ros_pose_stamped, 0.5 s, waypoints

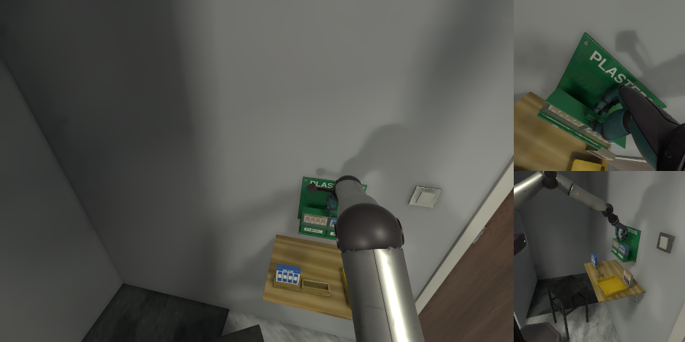R 776 159 1123, 3 0 -100, 99 13 3, 9, tips 15 34 124, 24 58 125, 7 58 125, -10 43 56, -22 42 51. Base. Camera 27 185 1787, 77 28 -57, 34 -94 0
pose: {position: {x: 0.7763, y: 0.1590, z: 1.1233}, orientation: {x: 0.660, y: 0.751, z: 0.008, w: 0.011}}
gripper: {position: 0.0089}
thumb: {thumb_x: 0.0152, thumb_y: 0.0341, thumb_z: 0.1243}
index: {index_x: 0.0245, index_y: 0.0579, index_z: 0.1253}
middle: {middle_x: 0.0067, middle_y: 0.0580, middle_z: 0.1251}
ring: {ring_x: -0.0100, ring_y: 0.0428, ring_z: 0.0556}
little: {little_x: -0.0221, little_y: 0.0422, little_z: 0.0507}
base: {forward: 0.0000, left: 0.0000, turn_left: 0.000}

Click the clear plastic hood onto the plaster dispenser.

pose: {position: {x: 0.7766, y: 0.1595, z: 1.1253}, orientation: {x: 0.660, y: 0.752, z: 0.010, w: 0.012}}
gripper: {position: 0.0138}
thumb: {thumb_x: 0.0152, thumb_y: 0.0307, thumb_z: 0.1243}
index: {index_x: 0.0245, index_y: 0.0615, index_z: 0.1253}
middle: {middle_x: 0.0065, middle_y: 0.0615, middle_z: 0.1255}
ring: {ring_x: -0.0101, ring_y: 0.0430, ring_z: 0.0552}
little: {little_x: -0.0218, little_y: 0.0423, little_z: 0.0508}
base: {forward: -0.0001, left: 0.0001, turn_left: 0.000}
